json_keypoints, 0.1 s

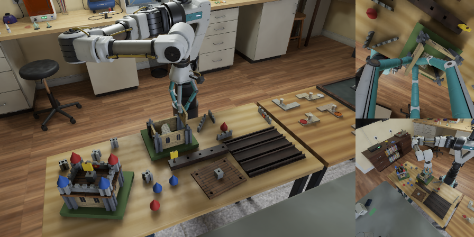R 406 -270 157, -9 4 -100, -17 -98 -2, 4, tips 0 -12 199, 5 4 198, -5 4 199. Base. Camera 1082 -665 720, -69 38 -61, 51 86 -4
{"arm": {"points": [416.2, -274.3, 276.6, 407.7, -258.1, 157.4, 403.6, -281.3, 156.9], "thumb": [0.0, -12.1, 198.8], "index": [4.8, 4.2, 198.1], "middle": [-4.5, 4.1, 198.5]}, "base": [0.0, 0.0, 0.000]}

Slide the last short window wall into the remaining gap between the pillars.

{"arm": {"points": [417.6, -274.5, 273.7, 408.8, -260.0, 154.5, 405.3, -279.6, 154.0], "thumb": [0.0, -1.4, 195.4], "index": [-5.1, -3.6, 193.3], "middle": [5.6, -4.7, 193.5]}}
